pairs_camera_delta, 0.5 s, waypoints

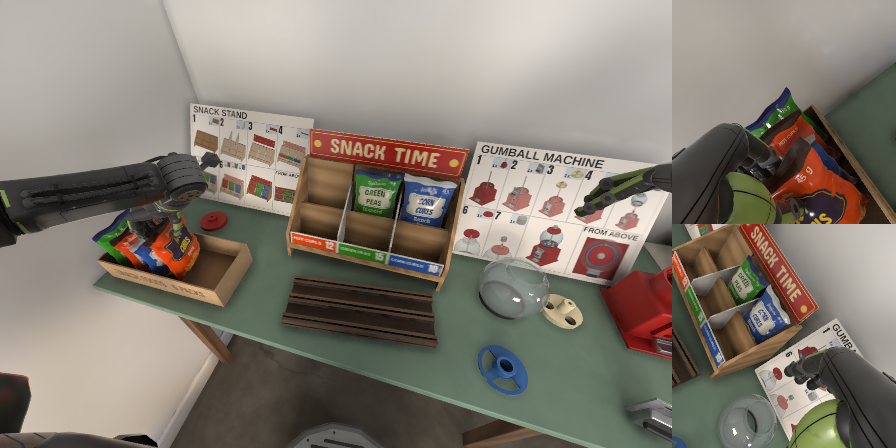R 374 18 328, -1 71 71, -31 -68 67, 96, tips 15 -12 123, 21 106 124, 4 106 125, -13 107 122, -28 104 102. L -385 15 601, -14 69 71, 95 29 -9, 6, tips 17 -35 126, 21 -56 125, 4 -55 125, -12 -58 122, -27 -62 109. Base. Head 9 45. Camera 582, 0 -70 -71

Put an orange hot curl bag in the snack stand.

R: position x=+0 y=+0 z=+0 rotation rx=+0.0 ry=+0.0 rz=+0.1 | L: position x=+13 y=-65 z=-61 rotation rx=+0.0 ry=+12.1 rz=+11.5 grip=-6 thumb thumb_x=+0 thumb_y=-6 thumb_z=-2 index index_x=+0 index_y=+4 index_z=-1 middle middle_x=+0 middle_y=+3 middle_z=+0 ring ring_x=+0 ring_y=+0 ring_z=+0 little little_x=+0 little_y=-1 little_z=+0 | base forward=+0 left=+0 turn_left=+0.0
